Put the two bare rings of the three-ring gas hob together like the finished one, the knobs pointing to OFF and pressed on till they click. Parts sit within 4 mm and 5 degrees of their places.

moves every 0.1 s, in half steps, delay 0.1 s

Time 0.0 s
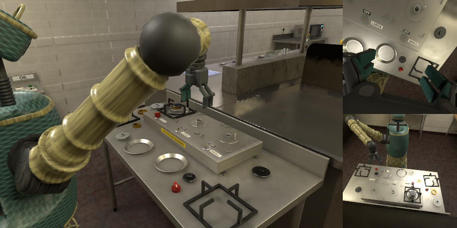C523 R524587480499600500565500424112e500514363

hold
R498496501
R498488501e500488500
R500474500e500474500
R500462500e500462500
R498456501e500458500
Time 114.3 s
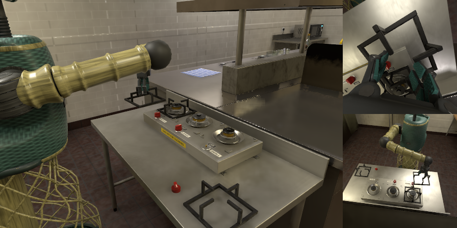C523 R458606596500600500513500599063e486536480

R619492442499504498500e527502428
R616492441499504498500e523504430
R618490440500504500500
R618490440500504500500
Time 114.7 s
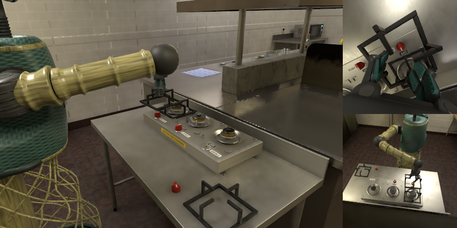C523 R483606584500600500515500599063e492538464

R619492442502504499500e515504444
R617492443501504497500e513512449
R616494441499504498500
R616496441
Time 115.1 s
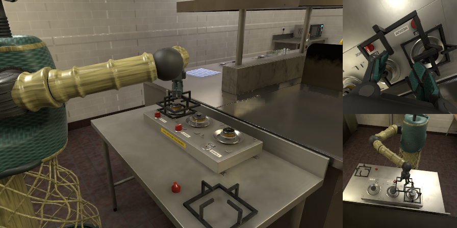C523 R509606571500600500517500598063e496540452

R609504445500504500500e507512467
R583530459e506530478
R554558473e506540490
R525566488
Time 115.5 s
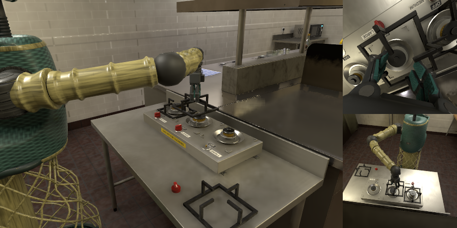C523 R532610559500600500520500598063e497543445

R506554499
R495534503
R495516503
R496502502
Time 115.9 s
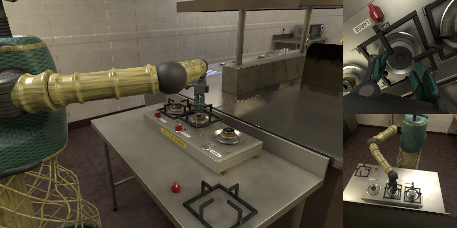C523 R536623557500600500520500598063e498549444

hold
hold
hold
hold
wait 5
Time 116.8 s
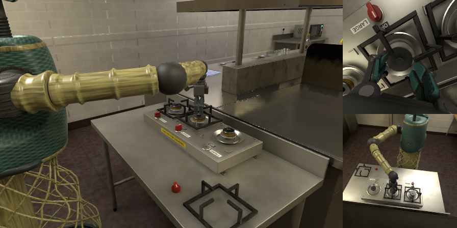C523 R535625558500600500520500598063e498550445

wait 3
R497492499
hold
R497490499
hold
hold
R499500498501502497500
R499506498
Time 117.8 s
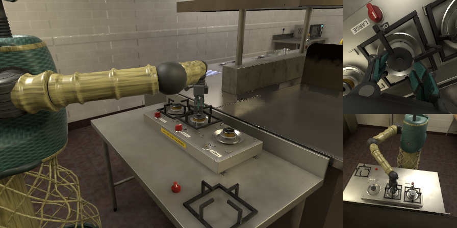C523 R535624558500600500520500598063e498550445

R499510498499500498500
R497508499e500510500
R497508499
R500506500
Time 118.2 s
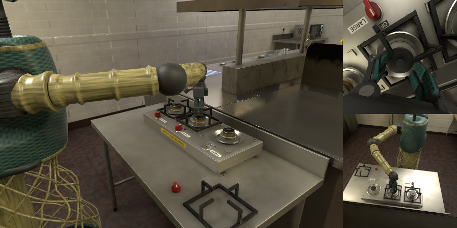C523 R535628557501600500520500598063e498551445

R500504500
R497504499
hold
hold
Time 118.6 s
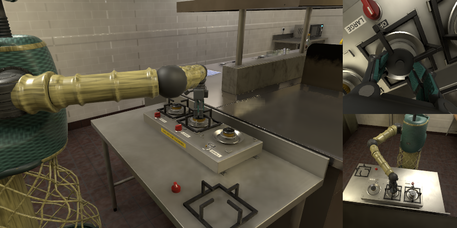C523 R535630557500600500520500598063e498553445

R500492500500500500500
hold
hold
hold
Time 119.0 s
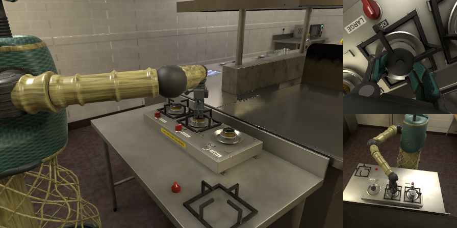C523 R535630557500600500520500598063e498553445

R498498501500500500518
hold
hold
hold
hold
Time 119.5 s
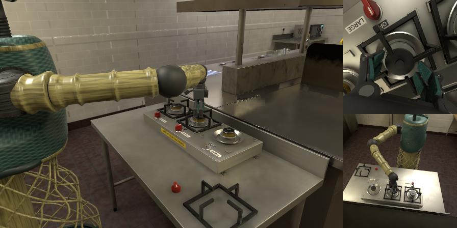C523 R535630557500600500520500598081e498552445

R499490498499500498500
R497472499501500497497
R491460475501504497500e504480470
R482456442500508500494e505476431
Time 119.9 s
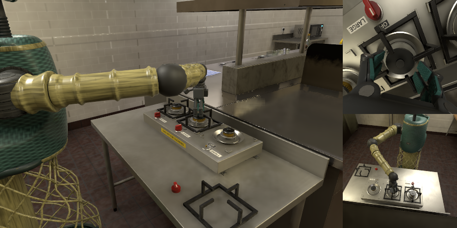C523 R535627557501600500520500598079e498551444

R473468410501514502500e505476401
R467480390501520502496e501480381
R464492381498524501500e496490377
R463498379498528501495e490488378
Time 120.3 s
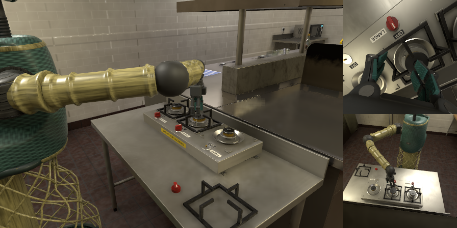C523 R530621540502600500530499596069e499546425

R463500379499530503500e484490379
R463500379499532503496e477494376
R463500379499534503500e472498378
R463502379499536503495e466498380
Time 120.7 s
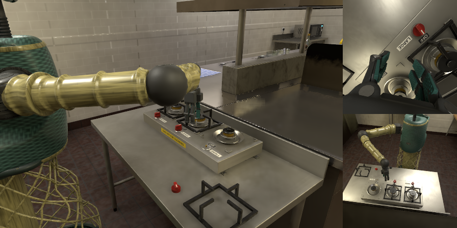C523 R522620515502600500549499587059e495544399

R463502379499536503500e459498379
R463500379501536502495e453502385
R463500379501538502500e446504386
R463502379499538503496e441506389
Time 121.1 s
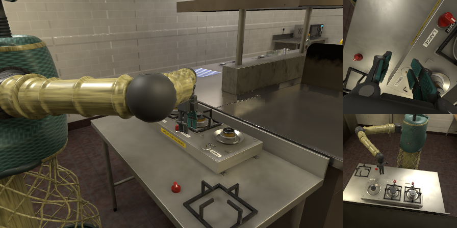C523 R514620489502600500570499571048e487544373

R463502379499536503500e434512388
R461506380499534503495e428512394
R463520383498532501500e424516400
R466538389498530501496e423528405
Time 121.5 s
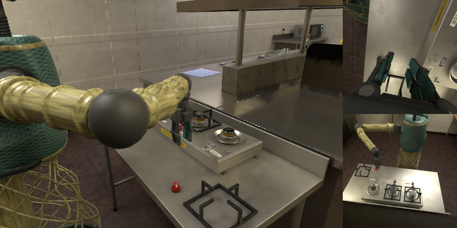C523 R506621463501600501587499550039e472546349

R470564404499528503500
R477588426501526502497
R486598453498522501500
R494590476498516501500e494530494
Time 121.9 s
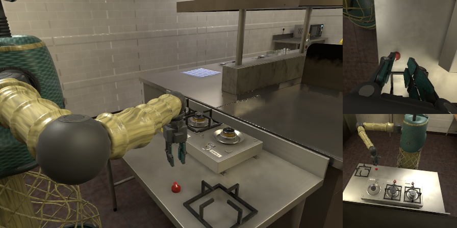C523 R500634443500600501595499531031e458552333

R496570493500510500500
R499544498
R500520500499500498500
hold
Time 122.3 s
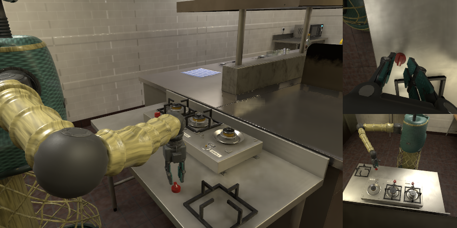C523 R499649439500600500597500523032e458557332

hold
hold
hold
hold
hold
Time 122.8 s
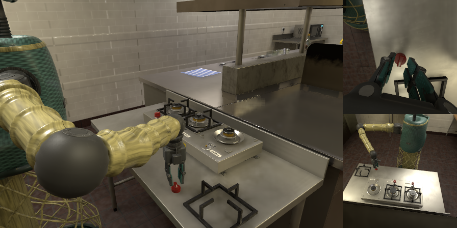C523 R499650439500600500597500523032e458557332

R499500503
hold
R501500502
hold
hold
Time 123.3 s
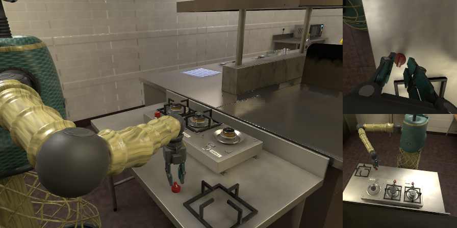C523 R500650439500600500597500523032e458557332

R500518500
R500536500
R500538500
R501524502
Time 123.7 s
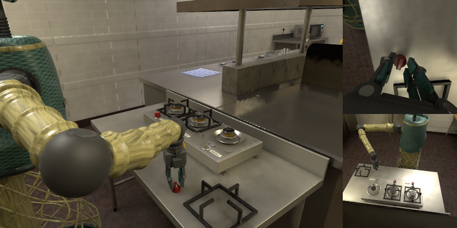C523 R500655439500600500597500523032e459558333

R500512500
hold
hold
R498500501500500500468
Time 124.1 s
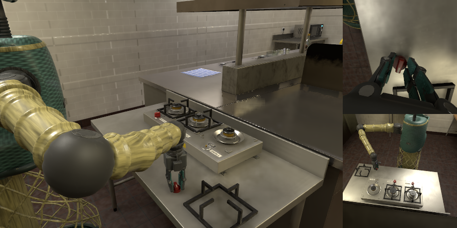C523 R500658439500600500597500523032e460558334

hold
hold
R501498502
hold
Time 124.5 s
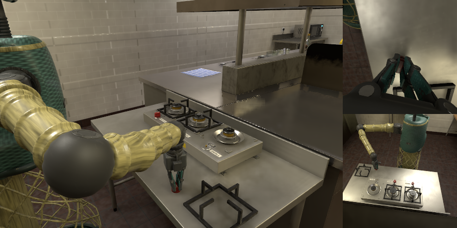C523 R500658439500600500597500523012e460559334

hold
hold
R499478503
R504456507500496500500e496490497
R515440524500478500500e510488510
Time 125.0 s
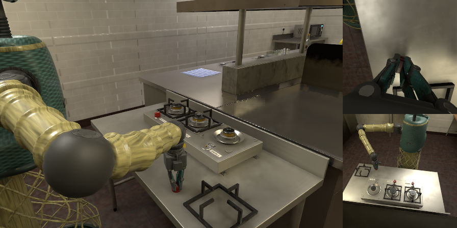C523 R500656440500600500597500523012e460558334

R528438542500460500500e527482528
R539446554498446501500e540480540
R541460557498438501500
R537470555500434500500
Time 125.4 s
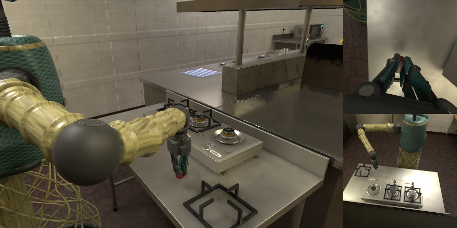C523 R505644447500600500588500548012e464555339

R533476552501434497500
R534478550499434498500e534490545
R534482550500436500500e534496545
R534482550500436500500e531492544
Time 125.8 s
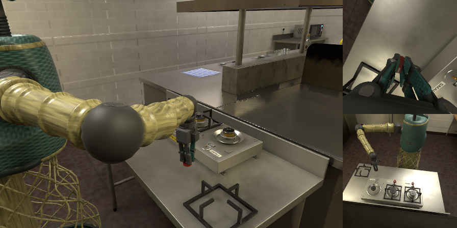C523 R513639458500600500555500584012e473551349

R534482550500434500500e531486549
R531488549499434498500e530496547
R535484551499436498500e530494550
R537486555500436500500e531490556
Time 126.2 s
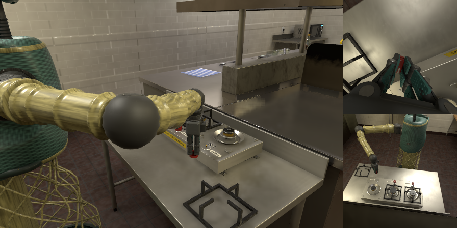C523 R521635469500600500510500600012e480550359

R537488555500436500500e529498557
R539484554501442497500e526496552
R536490553501452497500e525498555
R533494548500462500500e523502549
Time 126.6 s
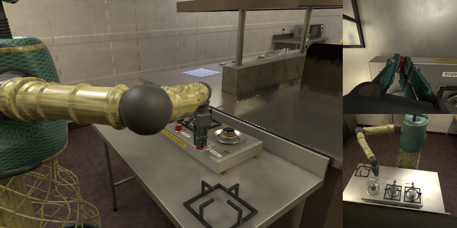C523 R529632480500600500464500593012e486548371

R529500544500472500500
R522502531502484499500
R511506517
R504502507
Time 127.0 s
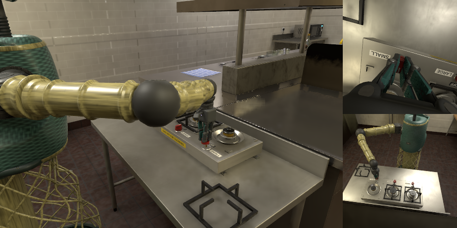C523 R536632489500600500445500584012e490549381

hold
hold
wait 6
R500508500498500501500
R502516499
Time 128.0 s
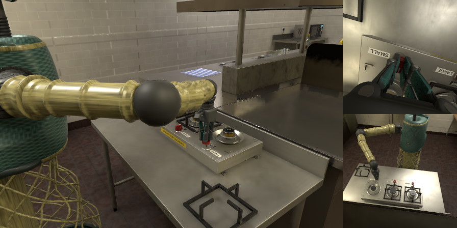C523 R536633490500600501445500583012e491549382

R502518499
R500514500
R498512501
R498512501
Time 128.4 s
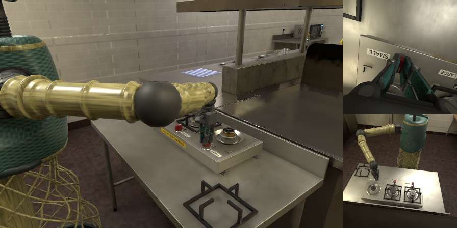C523 R537636490500600500445500583012e491550382

R498510501
R500508500
hold
hold
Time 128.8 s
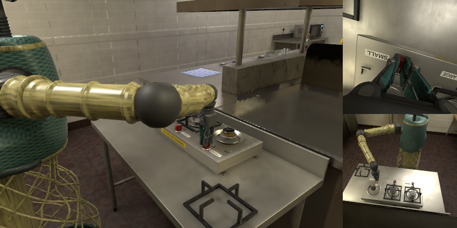C523 R536638490500600500445500583012e491550383

R498510501
R498516501
R498520501e502516504
R500526500
hold
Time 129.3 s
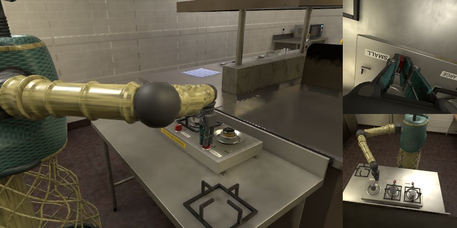C523 R536638490500600500445500583012e491551383

R500526500
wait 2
R500532500
R500536500
hold
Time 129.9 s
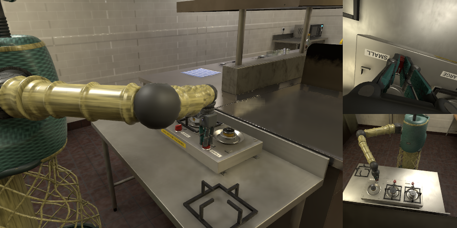C523 R536638490500600500445500583012e491552383

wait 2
R498524501
R498512501
R498504501
R498498501
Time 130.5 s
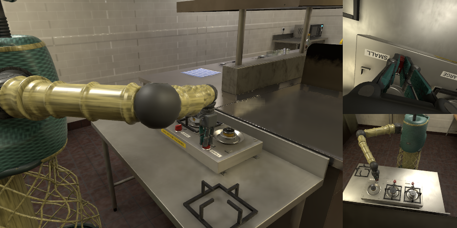C523 R537638490500600500445500583012e491551383

R498496501
hold
hold
R498496501500500500519
hold
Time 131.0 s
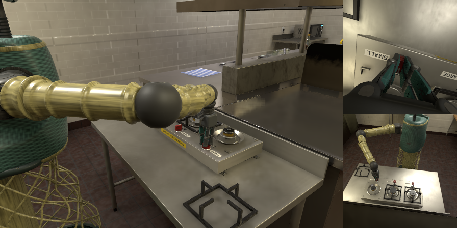C523 R537638490500600500445500583012e491551383

hold
hold
R500490500
R499472498e498492496
